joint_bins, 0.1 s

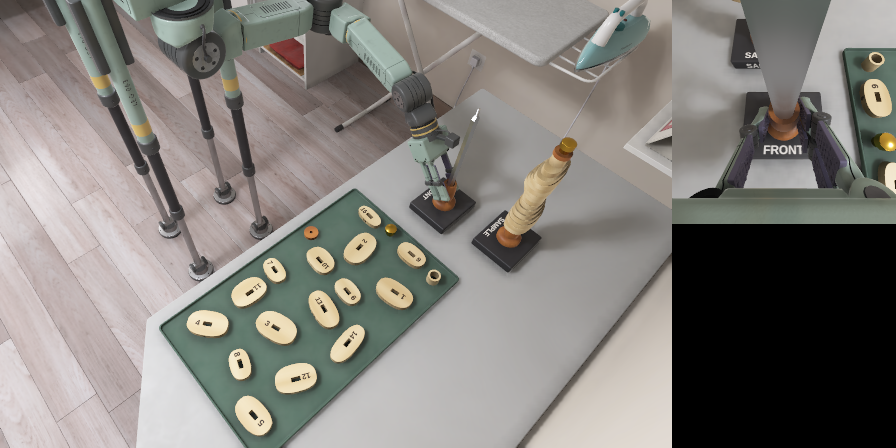R joints -92 85 92 105 107 50 -18, 769 307 73, 65 0 -76, 0 -100 0, 35. Torso joints 607. Base. Camera 1085 -377 937, -40 40 -83, 67 74 4

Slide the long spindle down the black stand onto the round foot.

128 128 128 128 128 128 128 104 128 128 128 128
